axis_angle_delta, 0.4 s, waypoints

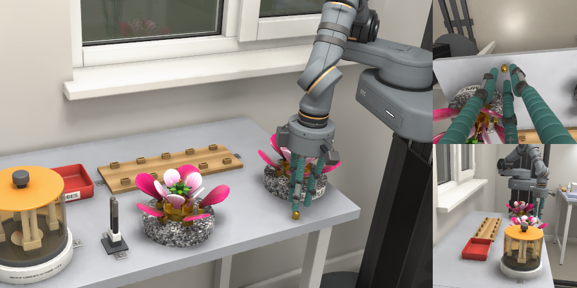R 422 207 49, 1 1 -100, 65 76 1, 27. Base. Camera 950 1155 746, -28 -84 -47, -96 28 7

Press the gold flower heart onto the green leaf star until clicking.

position: 0.0 0.1 -0.9; rotation: -0.14 0.99 0.08 0.1
base: 0.0 0.0 0.0
